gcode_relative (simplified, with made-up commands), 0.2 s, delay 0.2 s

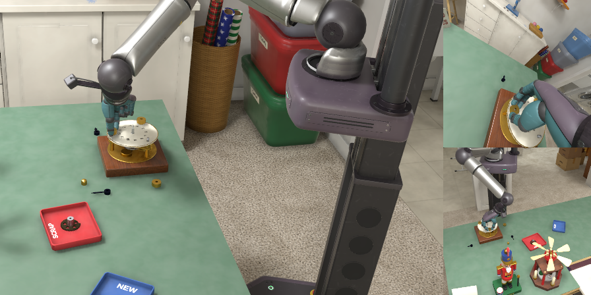R 576 14 98, 0 0 -100, 12 -99 0, 14, tips 16 32 124, 24 60 125, 6 61 125, -10 43 56, -22 42 51. Base. Camera 259 1417 977, 2 -84 -54, -99 -9 11

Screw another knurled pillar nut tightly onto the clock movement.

G91 G1 X-0.2 Y-0.6 Z-0.1 A0.0 B-0.1 C-24.0 S0.0
